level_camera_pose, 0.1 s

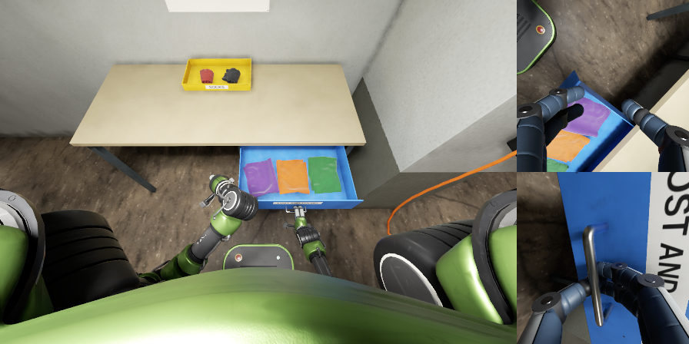R 198 947 273, 0 46 89, 0 -89 46, 0, tips 0 -4 142, 12 -1 143, -12 0 142. L -141 661 257, -22 94 26, -60 -34 72, 43, tips 0 31 145, 12 -29 147, -12 -30 147. Base. Head 0 63. Camera 1644, 0 89 46, 100 0 0
R549737318500546589500411546000t500500500i500500500m500500500 L465665314478594526440466572043t500500500i500500500m500500500 B500500500 E500500

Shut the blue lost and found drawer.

R549736328500545589500411545000t500516491i500490495m500492496 L465665315478594526440466572043t500501500m500499500
